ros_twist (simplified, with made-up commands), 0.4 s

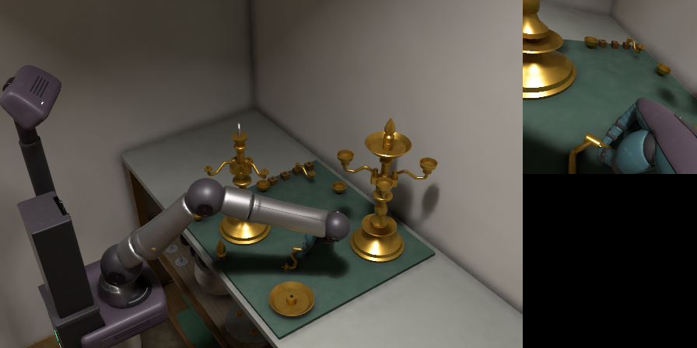R 561 -179 27, -26 21 -94, 63 78 0, 0, tips 16 36 125, 16 54 126, 6 45 63, -10 43 56, -22 41 51. Base. Camera -218 -1239 1258, 42 69 -59, 85 -53 -3

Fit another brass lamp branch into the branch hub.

twist: {linear: {x: 0.002, y: -0.012, z: 0.000}, angular: {x: 0.00, y: 0.00, z: 0.09}}
gripper: {position: 0.000}
thumb: {thumb_x: 0.000, thumb_y: -0.002, thumb_z: -0.001}
index: {index_x: 0.000, index_y: 0.000, index_z: 0.000}
middle: {middle_x: 0.000, middle_y: 0.000, middle_z: 0.000}
ring: {ring_x: 0.000, ring_y: 0.000, ring_z: 0.000}
little: {little_x: 0.000, little_y: 0.000, little_z: 0.000}
cmd_vel: {linear: {x: 0.000, y: 0.000}, angular: {z: 0.000}}
